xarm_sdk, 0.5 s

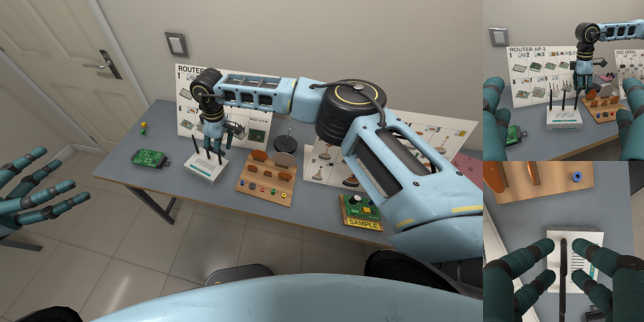R 515 5 999, -4 -4 -100, -81 59 0, 16, tips 19 -16 131, 19 16 131, -19 16 131, -19 -16 131. L 339 303 1181, 71 -70 -7, -70 -71 7, 112, tips 19 66 131, 19 -66 131, -19 -66 131, -19 66 131. Base. Camera 125 -9 1460, 57 -8 -81, -14 -99 0
right.set_servo_cartesian([515.4, 5.1, 999.0, 179.8, -3.2, -126.2])
right.set_gripper_position(122)
right.move_thumb(18.8, -16.2, 131.1)
right.move_index(18.6, 16.0, 130.9)
right.move_middle(-18.6, 16.2, 130.7)
right.move_ring(-18.6, -16.3, 130.8)
left.set_servo_cartesian([339.3, 302.8, 1180.5, 136.1, -84.3, -0.9])
left.set_gripper_position(850)
left.move_thumb(18.6, 66.1, 131.0)
left.move_index(18.6, -66.1, 131.0)
left.move_middle(-18.6, -66.1, 131.0)
left.move_ring(-18.6, 66.1, 131.0)
base.move(0.0, 0.0, 0.0)

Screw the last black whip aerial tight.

right.set_servo_cartesian([512.0, 1.2, 938.6, 179.8, -4.6, -126.1])
right.set_gripper_position(146)
right.move_thumb(18.8, -18.0, 130.6)
right.move_index(18.6, 18.0, 130.9)
right.move_middle(-18.6, 18.1, 130.6)
right.move_ring(-18.6, -18.2, 130.8)
base.move(0.0, -0.1, 0.0)
